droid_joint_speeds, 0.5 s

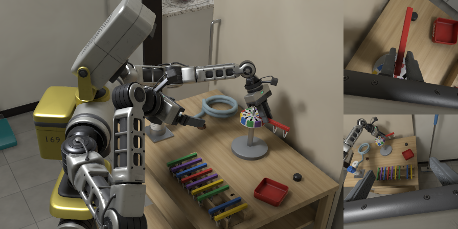R joints 89 59 -22 132 -74 90 37, 320 -152 546, 58 60 -55, 70 -72 -5, 110. L joints 56 45 -36 58 -107 74 -37, 617 383 184, 43 -30 -85, -57 -82 0, 21. Torso joints 481. Base. Camera 368 -1201 1236, -6 83 -55, 100 8 1

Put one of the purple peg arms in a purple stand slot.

[0.01, -0.01, -0.01, -0.01, 0.00, 0.01, 0.00, 0.00, 0.06, 0.04, 0.07, 0.16, 0.10, 0.27, -0.17, 0.76, -0.002, 0.000, 0.000, 0.000]
